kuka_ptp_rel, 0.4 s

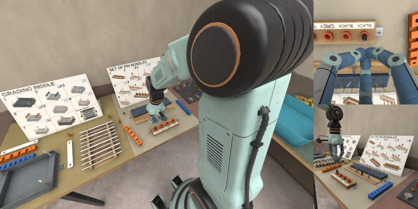R joints 13 4 122 5 44 -66, 355 -78 114, 1 2 -100, 65 76 3, 0, tips 0 -8 146, 6 4 147, -6 3 147. Torso joints 238. Base. Camera 38 160 638, 56 -44 -71, -62 -79 0

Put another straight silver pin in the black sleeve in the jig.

PTP_REL {A1 -0.01, A2 1.90, A3 1.05, A4 0.33, A5 -2.94, A6 -0.44}
GRIP(0.3)
